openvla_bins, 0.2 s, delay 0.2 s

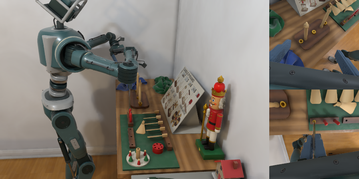R -28 -18 1436, -1 92 40, 27 39 -88, 7. L -83 -208 1762, 45 88 -16, -73 26 -63, 110. Base. Camera 773, 1 -92 -40

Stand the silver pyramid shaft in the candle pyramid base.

127 108 122 128 128 128 0 128 128 128 128 128 128 255 128 128 128
